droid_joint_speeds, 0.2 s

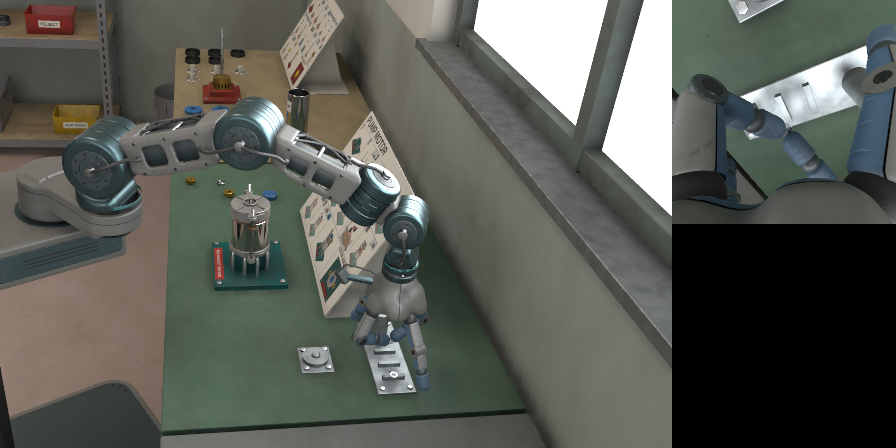R joints 76 -27 63 56 0 60 -44, 440 -552 46, 0 0 -100, 100 -9 0, 5, tips 0 -12 127, 105 0 152, 0 12 127, -103 0 153. Torso joints 580. Base. Camera -338 -1310 919, 55 66 -50, 80 -60 8

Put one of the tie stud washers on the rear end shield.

[0.31, -0.42, -0.63, 0.75, -0.01, -0.11, -0.27, 1.00, 0.000, 0.000, 0.000, -0.021, 0.000, 0.008, 0.000, 0.000, 0.000, 0.000, 0.000, 0.000, 0.000, 0.000, 0.000, 0.00]
